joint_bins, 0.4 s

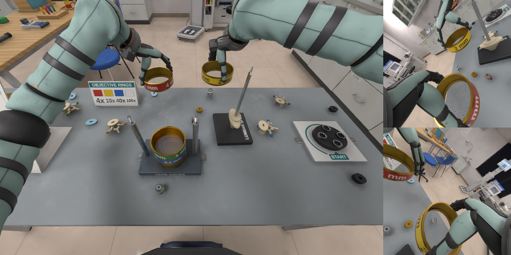R joints 110 51 -75 83 98 -79 68, 670 -84 211, 1 0 -100, 97 25 1, 81, tips 13 -16 100, 18 94 101, 4 93 104. L joints 84 42 -31 79 101 -99 29, 659 115 194, 0 0 -100, -71 71 0, 81, tips 12 16 100, 19 -95 101, 4 -93 104. Torso joints 137. Base. Head 0 36. Camera 224 0 475, 62 0 -79, 0 -100 0

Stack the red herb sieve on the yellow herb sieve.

156 121 114 176 135 108 197 255 128 127 128 128 128 128 129 128 128 128 128 128 128 128 128 128 255 128 128 128 128 128 128 128 128 128 128 128 128 128 128 128
